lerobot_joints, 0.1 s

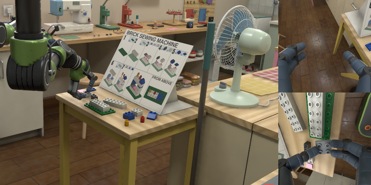R joints -49 -9 101 135 50 58, 426 52 830, 31 9 -95, -94 -13 -32, 21, tips 0 -19 128, 12 19 131, -12 19 131. L joints 44 7 90 55 -107 21, 538 421 905, 74 -14 -66, -29 -95 -13, 83, tips 0 51 145, 12 -49 147, -12 -49 147. Torso joints 678. Base. Camera -342 -1149 1323, 62 72 -32, 77 -64 6
{"right_j1.pos": -49.4, "right_j2.pos": -9.2, "right_j3.pos": 101.4, "right_j4.pos": 135.1, "right_j5.pos": 50.0, "right_j6.pos": 58.2, "right_grip.pos": 17, "right_thumb_x.pos": 0.0, "right_thumb_y.pos": -19.0, "right_thumb_z.pos": 128.4, "right_index_x.pos": 11.5, "right_index_y.pos": 19.1, "right_index_z.pos": 130.7, "right_middle_x.pos": -11.5, "right_middle_y.pos": 19.0, "right_middle_z.pos": 130.8, "left_j1.pos": 43.6, "left_j2.pos": 7.5, "left_j3.pos": 90.3, "left_j4.pos": 54.6, "left_j5.pos": -107.1, "left_j6.pos": 20.6, "left_grip.pos": 66, "left_thumb_x.pos": 0.0, "left_thumb_y.pos": 51.3, "left_thumb_z.pos": 145.2, "left_index_x.pos": 11.5, "left_index_y.pos": -49.3, "left_index_z.pos": 147.0, "left_middle_x.pos": -11.5, "left_middle_y.pos": -49.3, "left_middle_z.pos": 147.0, "t1.pos": 677.9, "forward.pos": 0.0, "left.pos": 0.0, "turn_left.pos": 0.0}

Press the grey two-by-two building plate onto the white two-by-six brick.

{"right_j1.pos": -44.7, "right_j2.pos": -3.6, "right_j3.pos": 99.2, "right_j4.pos": 145.2, "right_j5.pos": 59.7, "right_j6.pos": 50.1, "right_grip.pos": 5, "right_thumb_x.pos": 0.0, "right_thumb_y.pos": -3.5, "right_thumb_z.pos": 118.9, "right_index_x.pos": 11.5, "right_index_y.pos": 6.6, "right_index_z.pos": 124.6, "right_middle_x.pos": -11.5, "right_middle_y.pos": 6.0, "right_middle_z.pos": 123.9, "left_j1.pos": 43.6, "left_j2.pos": 7.5, "left_j3.pos": 90.3, "left_j4.pos": 54.6, "left_j5.pos": -107.1, "left_j6.pos": 20.6, "left_grip.pos": 66, "left_thumb_x.pos": 0.0, "left_thumb_y.pos": 51.3, "left_thumb_z.pos": 145.2, "left_index_x.pos": 11.5, "left_index_y.pos": -49.7, "left_index_z.pos": 147.0, "left_middle_x.pos": -11.5, "left_middle_y.pos": -49.7, "left_middle_z.pos": 147.0, "t1.pos": 677.9, "forward.pos": 0.2, "left.pos": 0.1, "turn_left.pos": 0.0}
